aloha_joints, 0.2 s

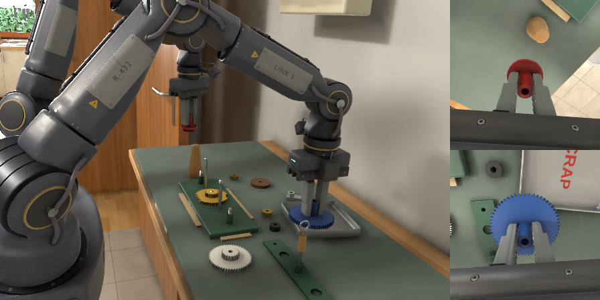R joints -29 51 -46 75 16 64 83, 566 -207 977, -1 0 -100, 100 -7 -1, 17. L joints -37 27 -48 95 0 64 109, 462 257 1049, 0 0 -100, -90 -44 0, 17. Torso joints 544. Base. Camera 106 -772 1330, 40 86 -32, 91 -40 5
[-0.643, 0.463, -0.840, 1.656, -0.007, 1.109, 1.897, 0.15, -0.505, 0.888, -0.804, 1.308, 0.272, 1.120, 1.454, 0.16, 0.544, 0.000, 0.000, 0.000]

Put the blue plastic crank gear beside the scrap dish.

[-0.643, 0.463, -0.841, 1.656, -0.007, 1.110, 1.897, 0.10, -0.379, 0.951, -0.777, 1.194, 0.288, 1.128, 1.394, 0.11, 0.544, 0.000, 0.000, 0.000]
